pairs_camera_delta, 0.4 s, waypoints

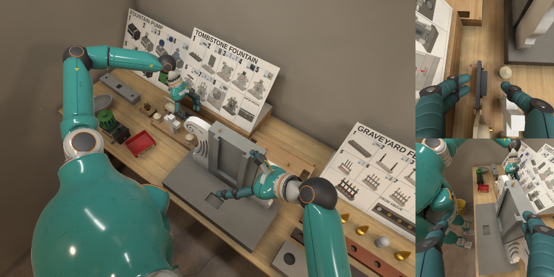R 83 96 732, -55 -7 83, 67 -63 39, 126, tips 0 -75 145, 12 74 147, -12 74 147. L -72 -109 1169, 35 71 61, -61 67 -42, 54, tips 0 37 145, 12 -33 146, -12 -34 146. Base. Camera 1063, 0 -55 -83

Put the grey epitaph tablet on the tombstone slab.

R: position x=-56 y=+30 z=+56 rotation rx=+4.9 ry=-4.9 rz=+4.4 thumb thumb_x=+0 thumb_y=+0 thumb_z=+0 index index_x=+0 index_y=+0 index_z=+0 middle middle_x=+0 middle_y=+0 middle_z=+0 | L: position x=+0 y=+2 z=+3 rotation rx=+0.4 ry=+0.0 rz=+0.1 grip=+2 thumb thumb_x=+0 thumb_y=+0 thumb_z=+0 index index_x=+0 index_y=-2 index_z=+0 middle middle_x=+0 middle_y=-2 middle_z=+0 | base forward=+0 left=+0 turn_left=+0.0
